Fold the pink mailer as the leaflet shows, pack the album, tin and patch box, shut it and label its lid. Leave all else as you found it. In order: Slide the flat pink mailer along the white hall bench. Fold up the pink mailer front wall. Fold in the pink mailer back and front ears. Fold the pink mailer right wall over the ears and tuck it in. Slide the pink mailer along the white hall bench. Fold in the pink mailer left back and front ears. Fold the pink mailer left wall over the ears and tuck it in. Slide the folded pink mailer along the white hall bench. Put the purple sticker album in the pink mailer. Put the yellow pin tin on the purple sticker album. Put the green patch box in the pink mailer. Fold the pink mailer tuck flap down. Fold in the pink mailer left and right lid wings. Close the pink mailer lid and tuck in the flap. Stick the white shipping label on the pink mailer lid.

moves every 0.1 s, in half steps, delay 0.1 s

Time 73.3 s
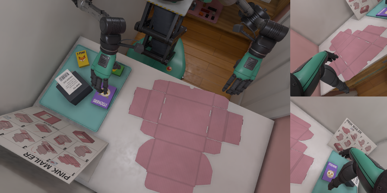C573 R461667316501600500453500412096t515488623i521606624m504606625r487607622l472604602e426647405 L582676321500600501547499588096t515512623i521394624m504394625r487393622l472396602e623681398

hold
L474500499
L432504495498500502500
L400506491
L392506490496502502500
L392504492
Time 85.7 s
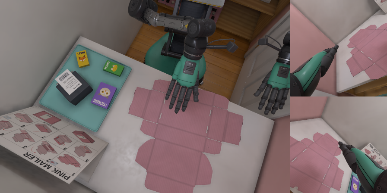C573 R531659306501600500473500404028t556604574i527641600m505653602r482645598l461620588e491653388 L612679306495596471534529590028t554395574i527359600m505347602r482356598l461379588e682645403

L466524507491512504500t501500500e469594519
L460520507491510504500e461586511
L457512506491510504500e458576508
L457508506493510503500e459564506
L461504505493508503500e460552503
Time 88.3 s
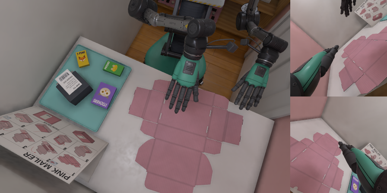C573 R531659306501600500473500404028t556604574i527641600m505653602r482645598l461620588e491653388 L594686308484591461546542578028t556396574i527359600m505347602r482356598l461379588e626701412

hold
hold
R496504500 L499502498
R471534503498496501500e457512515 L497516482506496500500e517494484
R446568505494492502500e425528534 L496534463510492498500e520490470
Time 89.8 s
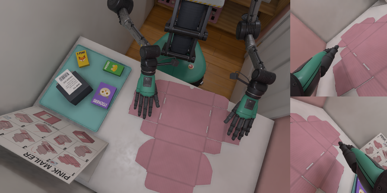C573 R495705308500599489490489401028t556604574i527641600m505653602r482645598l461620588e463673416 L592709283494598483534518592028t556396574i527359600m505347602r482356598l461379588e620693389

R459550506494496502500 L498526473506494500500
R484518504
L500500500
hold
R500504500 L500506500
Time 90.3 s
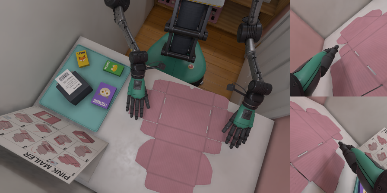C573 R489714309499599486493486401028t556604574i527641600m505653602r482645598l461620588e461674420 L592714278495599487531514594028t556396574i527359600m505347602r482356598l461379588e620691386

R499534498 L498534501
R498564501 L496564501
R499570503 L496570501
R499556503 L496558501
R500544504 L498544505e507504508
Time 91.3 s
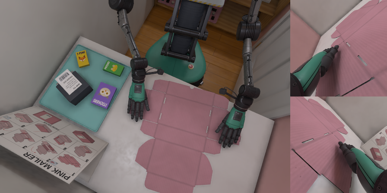C573 R488731309499599484492484402030t556604574i526644597m504655600r482645598l461621588e465679422 L591731279495599485531515594029t556396574i526357598m505346601r482356598l461379588e620693390

R500508504m500498503 L499506503i500499498
R503504514506498500500i502500499 L493504516i501499497m500501501
R508500525i502499499 L488502529i501499497
R511500532504500500500i502499499m500496504 L492502529i502500497
R514500535i502499498m500496504 L502502525504502499500
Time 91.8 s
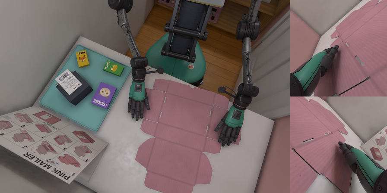C573 R489731312499599485493484401030t556604574i526644597m504655600r482645598l460621588e463680425 L590731282495599485530516594030t556396574i526356597m503346601r482356598l461379588e621695393

R520502544504502500500i502500497 L512502525503504497500i501502499m501502502
R526502554i502501496 L518502529502504499500i501501499
R529504562504502499500i501501497 L520502533502504499500i500499500m501503503
R530502563502504499500i500499501m501497504e485504538 L519500536i499500501
R530502563i499499503m501496504 L520500535502504499500i499501503m501503504r500501501
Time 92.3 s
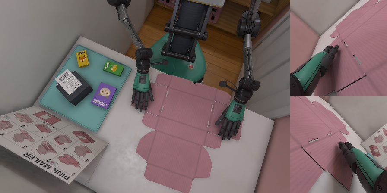C573 R495731325499599485491485402030t556604574i528644593m504654600r482646597l460621588e460682435 L593731290495599486533515593030t556396574i528356594m504346600r482355597l460379588e625698400

R529502562504502500500i499499504m501496505 L520502535i499502504
R531502561504502500500i499499503 L520504535m500503504r500501502
R532502563504504499500i499500500 L519504536503504501500i500501502r500501502
R532504563i499499501 L519504536i500500501r500501501
R528504560503502501500m502496504 L518504534504504499500r500501501
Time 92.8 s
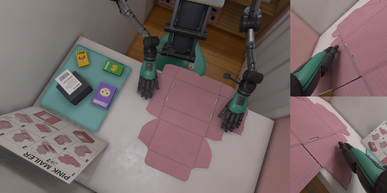C573 R503730341499599485488485402030t556604574i527644596m504654601r482645597l460621588e458683445 L598731299494599485536516592030t555396574i527356597m504346601r482355598l460379588e631699409

R525504550503502501500 L516504528l500498497
R519504537 L513504521
R510504520m501496504 L507504512i500501500
hold
Rm501496505
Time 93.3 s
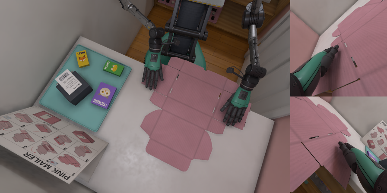C573 R507730350498599484486484402030t556604574i527644596m505654601r482645598l460621588e459684449 L601731304495599486537515592030t555396574i527356597m504346601r482355597l461379588e633699413

hold
R497498499 L500500500502502499500
R487478479506492500500i500499502 L496484495503506501500i500499498m501503504
R474460457510482503500 L491466495501514502500i501499498m501503504
R452460440514466503500i501500500m500499501 L477472513496528506500i501497496m501501501r500499499
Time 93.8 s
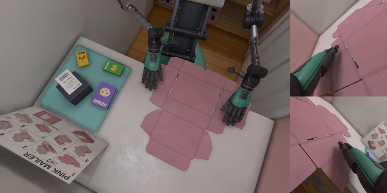C573 R506728347498599487490486401028t556604574i526643597m505651605r482645598l460621588e458683448 L600729304493599486540515591028t555396574i526358599m505348604r482356598l461379588e634699412

R435472435516454502500i500500499m499502497 L466492539491542510500i501497496m500499498
R425478437516450502500m499503496l500502497 L461508554489548511500m499498497
R425478437514450503500 L462510556487550512500e533492528
R425478435514450503500 L464512555490550513500m500498498e526492522
R426480435514448503500 L464512555490550513500m500499499e521492515
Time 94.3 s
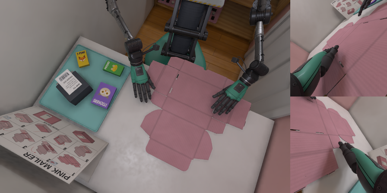C573 R487721330497600501536502407029t556604574i526643596m504653602r482645598l461621588e451669431 L590728316478596482572528564028t555396574i527358599m504347602r482355597l461379588e643696417

R427480437514448503500 L464512555490550513500e515494511
R434482443514452503500 L464510551489546511500
R460486464507470501500 L477508533494530507500
R486494486
L501498502501502502500
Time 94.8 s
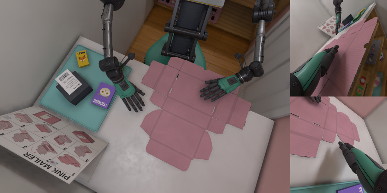C573 R474717318494599508563510423029t556604574i526643596m504653602r482645598l461621588e456663414 L583730325466593485585537537029t555396574i527358599m504347602r482355597l461379588e645695418

hold
R499500503500500500500 L500500500
hold
hold
R499502498 L500522500499500503500
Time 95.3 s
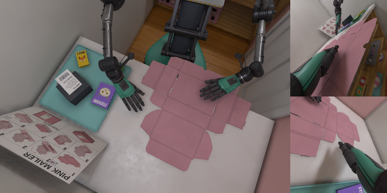C573 R474717318494599508563510423029t556604574i526643596m504653602r482645598l461621588e456663415 L583730326466593485585538537029t555396574i527358599m504347602r482355597l461379588e645696418

R501504497 L497540499496500506500
R502506495 L497540497487500512500
R500506496 L494526491476500514500
R501506497 L496518491469500515500
R501504497 L494516491467500515500i500499498
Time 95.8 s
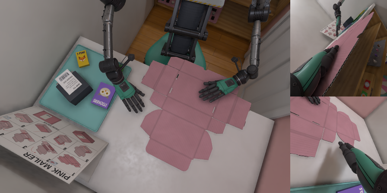C573 R474719318494599508563510423029t556604574i526643596m504653602r482645598l461621588e457663414 L582737324456585471581551530029t555396574i527358598m504347602r482355597l461379588e640698422

R503506497 L496518489467500515500
R502506495 L496518489469500515500i500499498
L498516494480500508500i500499498
L499512498t501501501i500500498
Li500503502
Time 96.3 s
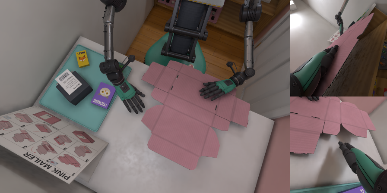C573 R474720317494599508563510423029t556604574i526643596m504653602r482645598l461621588e458664413 L580739321448572455574565518029t554395574i526356597m504346601r482355597l461379588e632701424

Lt502502501i501501499
R505502496497500499500 Li501504502l499498497
R532516483491500493500 Lt503502501
R561532469481500486500 Li501502499
R579538462477500481500 Lt504502501i501499496m501501502
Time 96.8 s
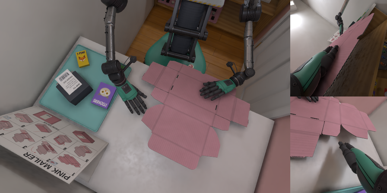C573 R479722315497600504564505423029t556604574i526643596m504653602r482645598l461621588e459665413 L580739321448572455574565518029t554396574i526357596m504346601r482355597l461379587e632701424

R581534459477500481500 Li502496494
R582528458477498481500 Li501499500m501502502l499498497
R579524460481500484500 Li500501504m500504504l499498496
R552514473487500490500 Lt503502502m500505505r500501501l499498496
Li499501503m500506505l499498497
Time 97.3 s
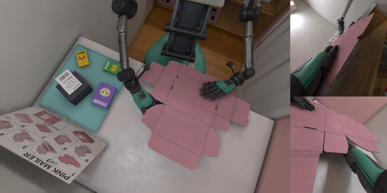C573 R501730303513598485563480425029t556604574i526643596m504653602r482645598l461621588e471674409 L580739321448572455574565518030t555396574i528356595m504347603r482355597l460378587e632701424

L500508500t501501502i499501502l500500499
R500500500 Lt502501501m501500499
Lm501500498l500500499
L502508499504500494500t503502501m501500497l500500499
L503502503513500488500t503502501i500500499
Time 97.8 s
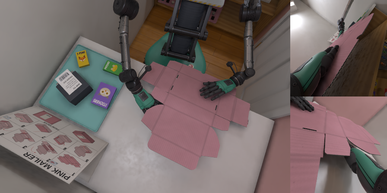C573 R501730303514598484562479425029t556604574i526643596m504653602r482645598l461621588e472674409 L580739321448572455574565518030t556396574i527356596m504347602r482355598l461380589e632701424

L505494507524500484500m501501497l500497496
L506490509530498479500t502501501i500501501m501499497l499497495
Ri500499501 L506486510532498478500m500499499l499496495
Ri500499502 L506486510530500479500t498499500m500500501l499497495
L506490509530500479500t497499499m500501502l499498495
